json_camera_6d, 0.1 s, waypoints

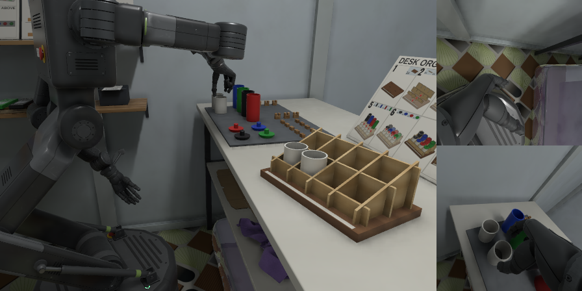R 13 -235 1301, -7 87 48, 66 -32 68, 68, tips 15 6 124, 24 88 125, 6 89 125, -10 41 66, -22 39 59. L -369 223 1382, 82 56 -14, 21 -52 -83, 96, tips 15 12 123, 21 -106 124, 4 -106 125, -13 -107 122, -28 -104 102. Base. Camera 1091, -1 -94 -34
{"right": {"position": [0.013, -0.235, 1.301], "rotation": [-0.750, -0.366, 0.552, 0.658, -0.325, 0.679], "gripper": 0.068, "thumb": [0.015, 0.006, 0.124], "index": [0.024, 0.088, 0.125], "middle": [0.006, 0.089, 0.125], "ring": [-0.010, 0.041, 0.066], "little": [-0.022, 0.039, 0.059]}, "left": {"position": [-0.369, 0.223, 1.382], "rotation": [0.533, -0.649, 0.543, 0.213, -0.518, -0.828], "gripper": 0.096, "thumb": [0.015, 0.012, 0.123], "index": [0.021, -0.106, 0.124], "middle": [0.004, -0.106, 0.125], "ring": [-0.013, -0.107, 0.122], "little": [-0.028, -0.104, 0.102]}, "base": [0.000, 0.000, 0.000]}

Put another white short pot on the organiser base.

{"right": {"position": [0.012, -0.221, 1.306], "rotation": [-0.750, -0.365, 0.552, 0.658, -0.325, 0.679], "gripper": 0.068, "thumb": [0.015, 0.007, 0.124], "index": [0.024, 0.087, 0.125], "middle": [0.006, 0.087, 0.125], "ring": [-0.010, 0.041, 0.066], "little": [-0.022, 0.040, 0.059]}, "left": {"position": [-0.370, 0.222, 1.381], "rotation": [0.539, -0.647, 0.539, 0.206, -0.520, -0.829], "gripper": 0.096, "thumb": [0.015, 0.012, 0.123], "index": [0.021, -0.106, 0.124], "middle": [0.004, -0.106, 0.125], "ring": [-0.013, -0.107, 0.122], "little": [-0.028, -0.104, 0.102]}, "base": [0.000, 0.000, 0.000]}
